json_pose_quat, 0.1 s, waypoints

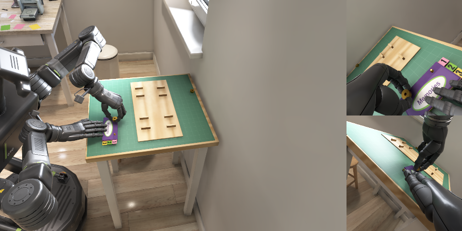R 356 101 759, 9 24 -97, 72 65 23, 30, tips 55 104 75, 27 143 97, 4 154 102, -18 145 97, -40 123 85. L 465 199 812, 0 0 -100, -100 -10 0, 13, tips 16 -33 123, 24 -60 125, 5 -62 125, -10 -41 57, -21 -41 52. Base. Camera 796 -489 1563, -8 71 -70, 98 17 6
{"right": {"position": [0.356, 0.101, 0.759], "rotation": [0.005, -0.397, -0.909, -0.130], "gripper": 0.030, "thumb": [0.055, 0.104, 0.075], "index": [0.027, 0.143, 0.097], "middle": [0.004, 0.154, 0.102], "ring": [-0.018, 0.145, 0.097], "little": [-0.040, 0.123, 0.085]}, "left": {"position": [0.465, 0.199, 0.812], "rotation": [0.002, 0.740, -0.672, -0.001], "gripper": 0.013, "thumb": [0.016, -0.033, 0.123], "index": [0.024, -0.060, 0.125], "middle": [0.005, -0.062, 0.125], "ring": [-0.010, -0.041, 0.057], "little": [-0.021, -0.041, 0.052]}, "base": [0.000, 0.000, 0.000]}

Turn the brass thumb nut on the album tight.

{"right": {"position": [0.354, 0.099, 0.750], "rotation": [0.020, -0.405, -0.908, -0.103], "gripper": 0.015, "middle": [0.003, 0.143, 0.112], "ring": [-0.019, 0.135, 0.107]}, "left": {"position": [0.466, 0.200, 0.811], "rotation": [0.003, 0.573, -0.819, -0.001], "gripper": 0.000, "thumb": [0.017, -0.055, 0.115], "index": [0.022, -0.050, 0.122], "middle": [0.005, -0.051, 0.120]}}
